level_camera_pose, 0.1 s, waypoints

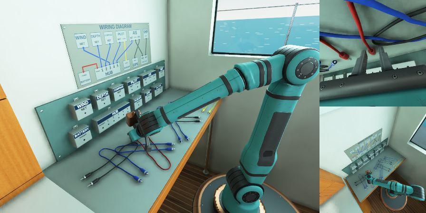R -147 512 694, -43 71 56, -79 0 -62, 28. Camera 531, -2 44 90, 100 4 0
R463628424457571556421500438028

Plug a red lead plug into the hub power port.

R463630424
